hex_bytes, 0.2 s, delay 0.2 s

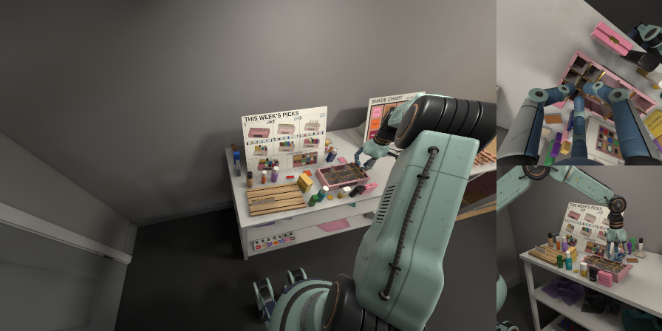R 539 595 500, 5 100 0, -97 5 -25, 15, tips 0 -16 146, 14 8 146, -14 8 147. Base. Camera 693, 0 77 64, 100 0 0

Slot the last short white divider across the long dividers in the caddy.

8058547C8800804855E188007DF80081A8148007E880E7FB800800800
